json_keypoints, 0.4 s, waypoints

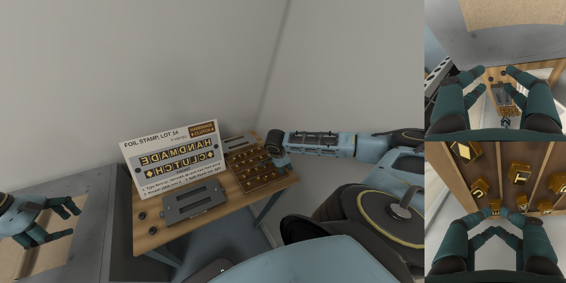R 313 -516 899, -11 -46 -88, 98 -22 0, 9, tips 19 -12 130, 19 13 131, -19 5 128, -19 -5 128. L 421 263 1019, -8 -28 -96, 96 -27 0, 33, tips 19 25 131, 19 -24 131, -19 -24 131, -19 24 131. Base. Head -28 45. Camera 124 -40 1458, 62 -34 -71, -48 -88 0
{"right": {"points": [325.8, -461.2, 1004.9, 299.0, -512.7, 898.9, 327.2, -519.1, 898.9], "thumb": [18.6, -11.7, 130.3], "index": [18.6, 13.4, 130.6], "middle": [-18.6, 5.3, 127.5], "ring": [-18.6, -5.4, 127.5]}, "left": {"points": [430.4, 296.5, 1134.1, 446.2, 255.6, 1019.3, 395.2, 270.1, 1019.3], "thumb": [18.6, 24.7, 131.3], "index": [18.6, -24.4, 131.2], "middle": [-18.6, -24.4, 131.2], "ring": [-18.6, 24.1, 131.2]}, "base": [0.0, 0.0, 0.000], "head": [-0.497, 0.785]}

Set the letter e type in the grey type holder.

{"right": {"points": [338.5, -394.1, 1047.2, 316.8, -447.2, 941.3, 336.4, -451.3, 941.2], "thumb": [18.6, 8.5, 120.1], "index": [18.6, -18.1, 111.7], "middle": [-18.6, -16.9, 113.0], "ring": [-18.6, 16.9, 113.0]}, "left": {"points": [430.3, 296.6, 1134.1, 446.1, 255.8, 1019.3, 395.2, 270.3, 1019.3], "thumb": [18.6, 24.1, 130.9], "index": [18.6, -24.0, 131.5], "middle": [-18.6, -24.0, 131.5], "ring": [-18.6, 24.1, 131.4]}}
